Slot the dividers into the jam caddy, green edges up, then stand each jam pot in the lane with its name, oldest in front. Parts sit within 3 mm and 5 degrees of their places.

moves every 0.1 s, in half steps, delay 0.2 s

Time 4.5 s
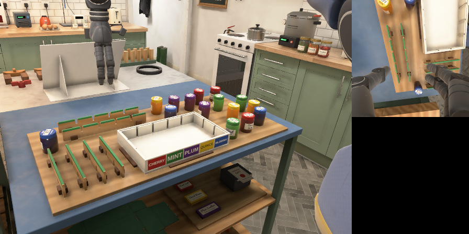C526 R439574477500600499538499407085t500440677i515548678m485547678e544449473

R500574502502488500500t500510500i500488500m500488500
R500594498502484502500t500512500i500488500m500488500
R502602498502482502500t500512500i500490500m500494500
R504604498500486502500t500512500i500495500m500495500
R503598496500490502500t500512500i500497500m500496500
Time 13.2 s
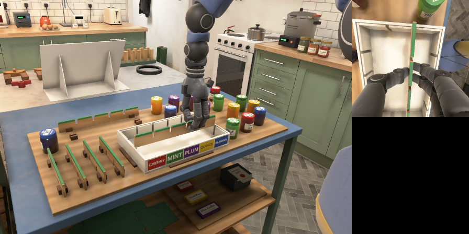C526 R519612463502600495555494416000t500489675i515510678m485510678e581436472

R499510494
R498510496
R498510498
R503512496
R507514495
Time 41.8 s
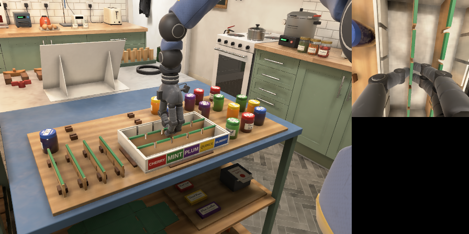C526 R499620468502600496555495416000t500489676i515512678m485512678e570452480

R504480498t500497499i500504500m500504500
R501456496500502502500t500493500i500507500m500507500
R496446486502512502500t500492500
R489448479502522500500i500503500m500503500e503478490
R480466468500530498500t500497500
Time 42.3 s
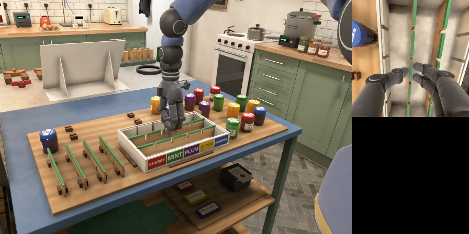C526 R498616468502600496553496415012t500483676i515518678m485518678e571449479

R473484461500536498500
R470494455500538500500
R470496453500538500500
R470496451500538500500
R470496451502538500500
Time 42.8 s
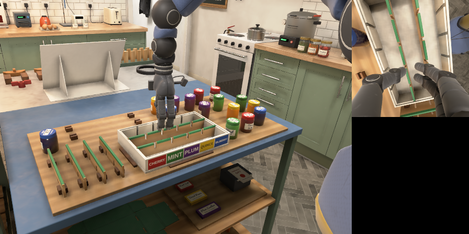C526 R491610459501600497525497403018t500479676i515520678m485520678e571449479

R470498453502538500500e471538512
R472498453500538500500
R472498453500538500500
R470496453500538500500
R470498453500538500500
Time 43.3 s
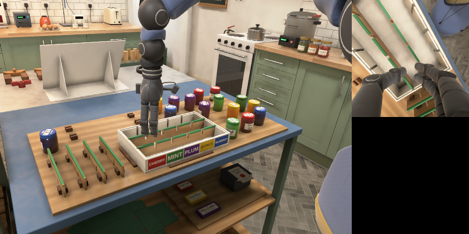C526 R482610445501600498485498401018t500479676i515520678m485520678e563460482

R470498451500538500500
R470498451502538500500e453512496
R470496453502538500500e448502489
R470496453500540500500e450498486
R470496453500538500500
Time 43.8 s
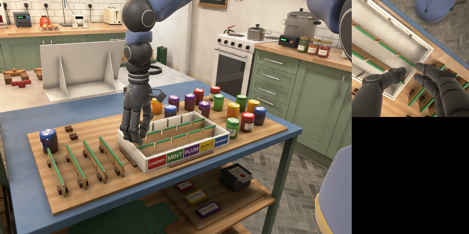C526 R474610434500600499455499411018t500479676i515520678m485520678e554464482

R470496453500538502500
R470496453500538502500
R472498455500538500500
R475498459500534500500
R482500470498524500500
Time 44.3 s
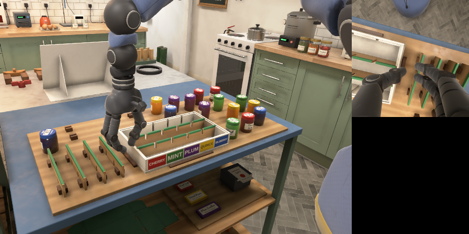C526 R465610422500600500426500433018t500479676i515520678m485520678e538461476

R492500483498512502500
R499498492500506502500
R501498496500502500500
R502498498
hold
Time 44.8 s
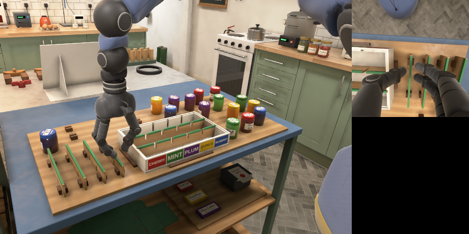C526 R461610417500600500416500446018t500479676i515520678m485520678e529459472

hold
R503512496t500502499i500498499m500498499
R503528496t500507498i500493498m500493498
R501536496t500503499i500497499m500497499
R501538496500500502500t500508497i500493498m500493498
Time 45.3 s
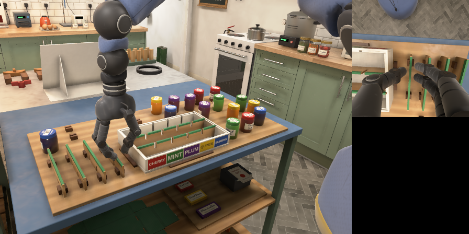C526 R462613416501600500416500445017t500480676i515519678m485519678e528460472

R504530498t500497501i500502501m500502501
R504518498t500497502
R502506498
hold
hold
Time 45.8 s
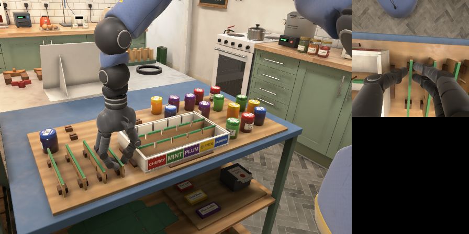C526 R462621416500600500416500445012t500482676i515516678m485516678e524464471

hold
R502500498t500505500i500495500m500495500
R502502498
Rt500505500
R502500498t500505500i500495500m500495500
Rt500505500i500495500m500495500
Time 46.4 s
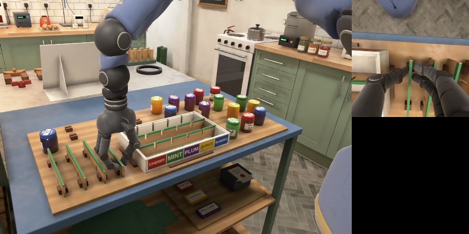C526 R462622416500600500416500445006t500485677i515513678m485513678e524464471

Rt500501500i500499500m500499500
Rt500511494i500492496m500492496
R502494500t500523487i500483491m500483491
R502482500t500530482i500477488m500477488
R504466499
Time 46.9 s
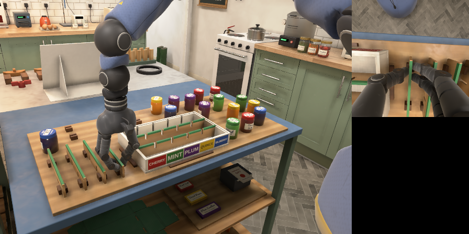C526 R462622416500600500416500445001t500487676i515511678m485511678e523465471

R512444502t500528484m500477489
R521428507i500477489
R535436518
R546456526500500500500
R552468532e589546547
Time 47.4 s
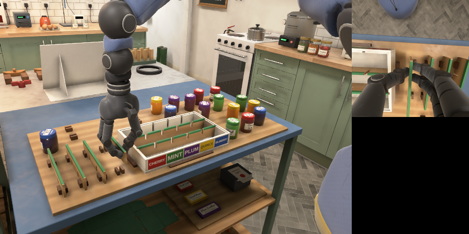C526 R466608419499600500416499446000t500489676i515510677m485511677e536461475

R546480528500500500500
R541492523
R537496519502500500500
R535494518
R537494517e548516514
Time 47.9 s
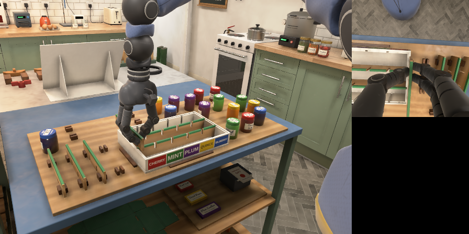C526 R476604425498600499416498445000t500489676i515510677m485511677e554470484

R539496519e541484503
R541498523e537454493
R543498525e534434486
R543496523500500502500e531426478
R550496528e537426475
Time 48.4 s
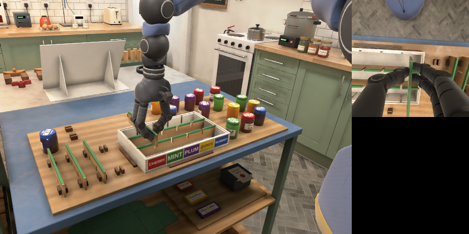C526 R486604431498600499416498445000t500489676i515510677m485511677e566469486

R561496537e552434477
R572496543e564442478
R581496548500500502500e571442475
R587496551500500502500e573440470
R591496553e571444469
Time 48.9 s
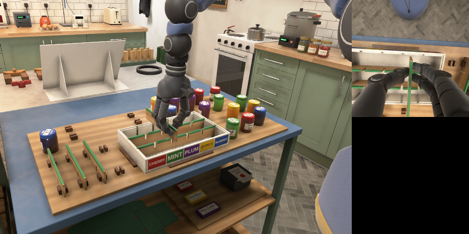C526 R504604443497600499416497445000t500489676i515510677m485511677e582446478

R591498553500500500500e566448467
R583498550500500502500e558456468
R572496545e553468475
R559496535500500500500e553490487
R546500526e544502494
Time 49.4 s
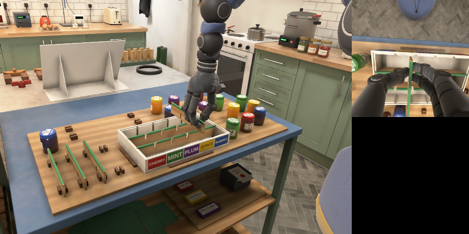C526 R525604455495600499416495445000t500489676i515510677m485511677e597434470

R528504517500500500500e520506499
R513508506
R504510499
R502510498
hold
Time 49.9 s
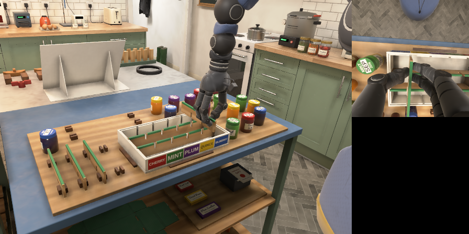C526 R534606461495600498417495445000t500489676i515510677m485511677e606433468

hold
hold
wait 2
R500504498
R498512498498500500500
R499512496
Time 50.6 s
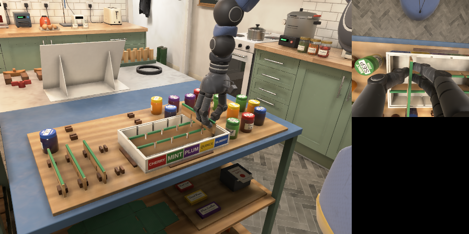C526 R534607461495600498416495445000t500489676i515510677m485511677e605434469

R501508496
R502504498t500527485m500476488
R500502502
R500500502
R502500502
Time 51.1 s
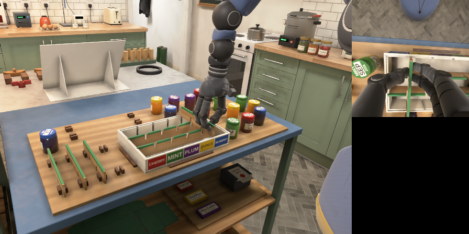C526 R533610460495600497417494445000t500489676i515510677m485511677e604436471

R501500496
R499502492
R501506494
R502506500
R502504500
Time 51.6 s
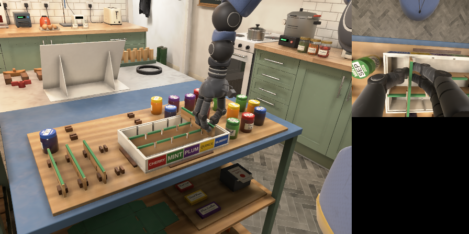C526 R533611460495600497417494445000t500489676i515510677m485510677e603437471

hold
R502498498
hold
hold
R502510498
R502524498
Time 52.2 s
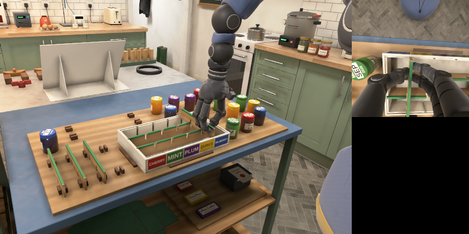C526 R533612461495600497417494445000t500489676i515510677m485511677e603438472

R502530498
R500528498
R502520498
R502512498
R502506498
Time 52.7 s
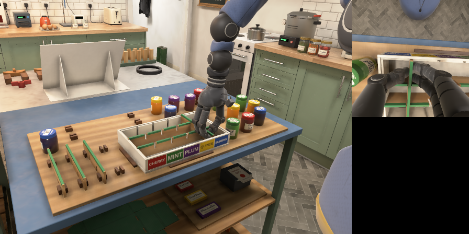C526 R533620461495600497417494445000t500489676i515510677m485511677e600444476

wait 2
Rt500514494i500488495m500488495
R502504498t500499500i500499500m500499500
R502502498t500498500i500501500m500501500
R502498498t500497500i500503500m500503500
R502478498t500497500i500504500m500504500
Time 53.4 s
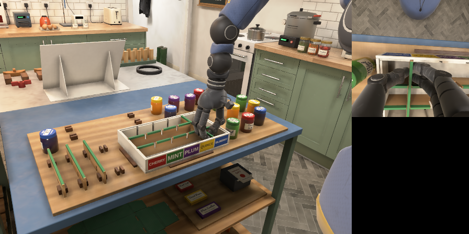C526 R533620461495600498417494445001t500488676i515511678m485511678e600445476

R499456496t500494500i500507500m500507500
R489446489
R473450477
R445468463
R417488448500502498500
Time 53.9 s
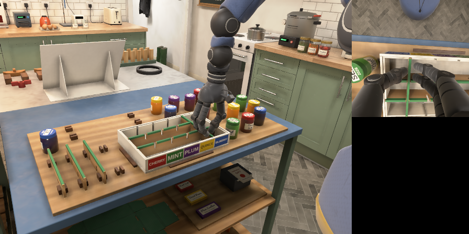C526 R531612459495600498417494445015t500480676i515518678m485518678e602439472

R404500440
R403500438502500498500
R405496436
R407496435
R418496444500500500500
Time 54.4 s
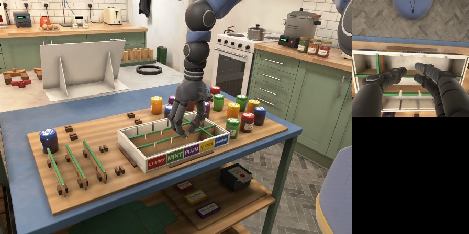C526 R511610447496600498416496446017t500480676i515519678m485519678e589451480

R429498451502500498500
R440498457
R458498471
R478498483e487550510
R486496488e491534505
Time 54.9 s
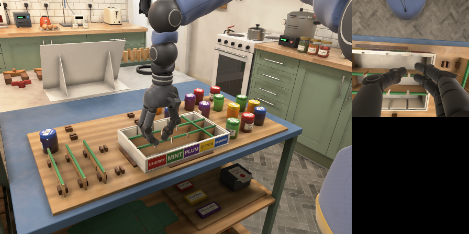C526 R488610433498600499416497446017t500480676i515519678m485519678e572486491

R486496486e489548505
R484498484500498500500
R486500488e493574505
R489498493502502500500
R489496495
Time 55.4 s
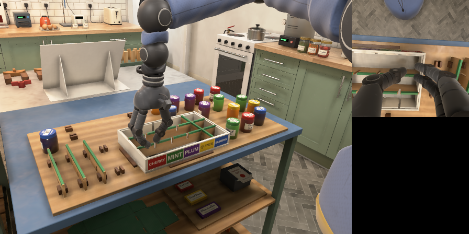C526 R484610429498600498417497445017t500480676i515519678m485519678e569501492

R486496488
R484496482
R484496486
R485496490498500500500
R482498486e474468487
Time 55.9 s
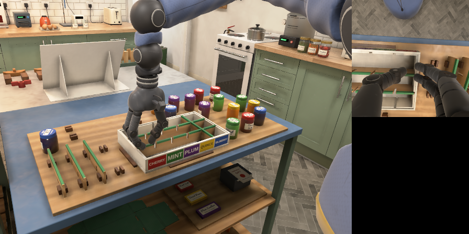C526 R480610428498600500416498446017t500480676i515519678m485519678e562488490

R471498478e448438474
R458494471e429438465
R451494466500498500500e429452467
R449498464e427462463
R436496458500500500500e414466457
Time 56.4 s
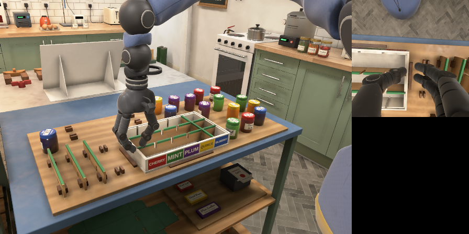C526 R471610422499600500416499446017t500480676i515519678m485519678e543470481

R425494449e402466446
R431498452500500500500e415476450
R447498462
R469498478498500500500
R487500490
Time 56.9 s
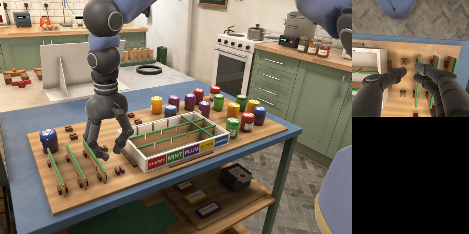C526 R455610412500600501416500445017t500480676i515519678m485519678e523461470

R497500494
hold
R502496498
hold
hold
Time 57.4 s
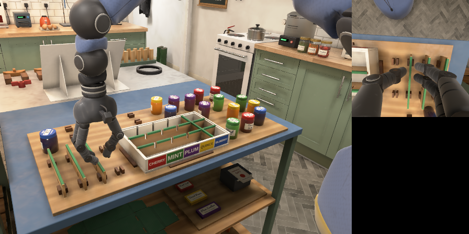C526 R450611409500600500416500445017t500480676i515519678m485519678e517460466

R502512498t500499500
R502526498t500505499i500496499m500496499
R502536498t500501500i500498500m500498500
R502536498t500507498i500494498m500494498
R502530498t500499501i500501501m500501501
R502520500t500506498i500496499m500496499
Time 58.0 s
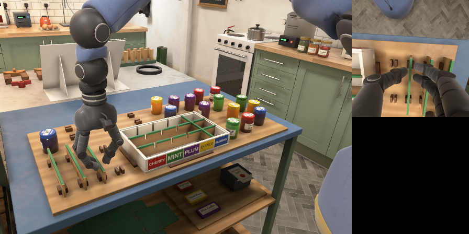C526 R450617409500600500416500445013t500482676i515517677m485517677e515463466

R502506498500500502500t500497501i500502501m500502501
R504500498
Rt500496502
hold
Rt500503501i500497501m500497501
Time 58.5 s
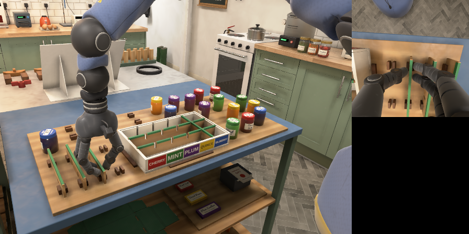C526 R450621409500600500416500445012t500482676i515516678m485516678e513465465

R502498498t500505500i500496500m500496500
R502500498t500505500i500495500m500495500
R502500498t500506500i500494500m500494500
R502500498t500505500i500495500m500495500
Rt500501500i500499500m500499500
Rt500511494i500492496m500492496
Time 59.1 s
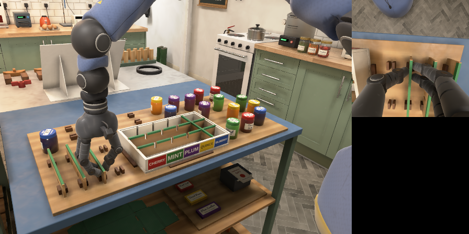C526 R450622409500600500416500445004t500486677i515513678m485513678e512465465

R502498500t500523487i500483491m500483491
R502494500t500530482i500477488m500476488
R502480498m500477488
R506464499i500477489
R515438504t500528484
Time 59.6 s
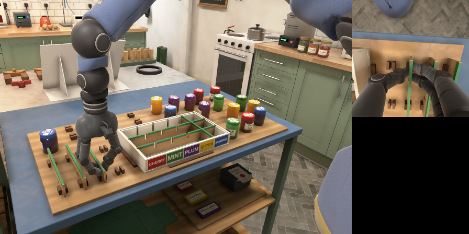C526 R450621409500600500416500445000t500489676i515511677m485511678e513466465

R528422515
R550432528
R568454542500500500500
R572474543500500502500
R565488538e591550553
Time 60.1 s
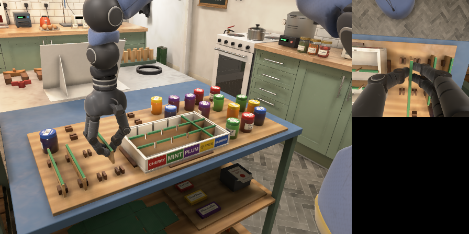C526 R458606413499600500416499445000t500489676i515511677m485511678e526461471

R559496535
R552498530
R539498519
R524498511
R517498506500500500500
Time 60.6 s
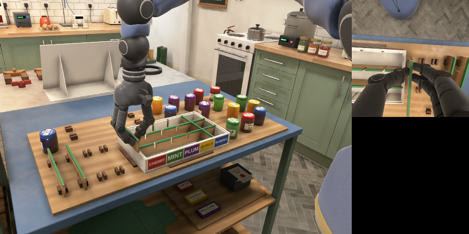C526 R473604423498600499416497445000t500489676i515511677m485511677e551473484

R515496506
R517496508e528546515
R517496508e524550513
R517498506e528552515
R515498508e528552513
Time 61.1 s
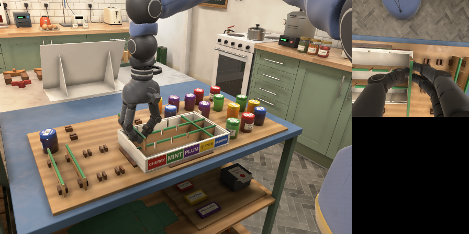C526 R477604426498600498416497445000t500489676i515511677m485511677e560481488

R515498508
R517498506
R517498504e519522504
R515498504e521494503
R515494506
